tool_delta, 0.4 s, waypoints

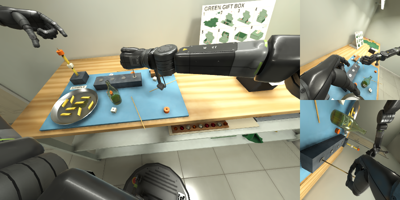R -105 237 435, -24 26 93, -96 3 -26, 0, tips 17 38 106, 19 52 108, 6 43 68, -10 41 60, -21 40 55. L -364 127 397, 65 60 -47, -59 1 -81, 56, tips 15 3 125, 15 -92 126, 6 -43 75, -10 -40 66, -21 -39 60. Base. Head 20 43. Camera 397, -4 79 62, 100 5 0

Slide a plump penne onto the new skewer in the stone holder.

R500497473501500502506t500494500i499509500m500500502r500499504l500499503 L455539538498488508483t500490500i499518499m501500500r500500499l500500500 B500500500
